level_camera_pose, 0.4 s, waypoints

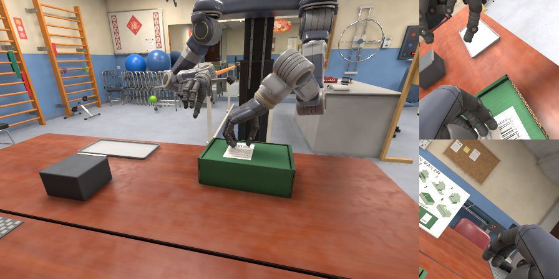R -55 148 614, -19 76 -62, -21 -65 -73, 50, tips 14 14 124, 23 79 125, 6 79 125, -9 40 66, -21 39 60. L 91 231 552, 2 100 8, 96 0 -29, 24, tips 15 -27 125, 21 -66 126, 4 -66 125, -12 -67 122, -28 -69 109. Base. Camera 1052, -1 38 93, 100 2 0
R486537404481576438479435427050t500500500i500500500m500500500r500500500l500500500 L523558388502600508596500471024t500500500i500500500m500500500r500500500l500500500 B500500500

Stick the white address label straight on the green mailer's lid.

R486537404481576438478435427050r500500499 L525559395502600508596500471024
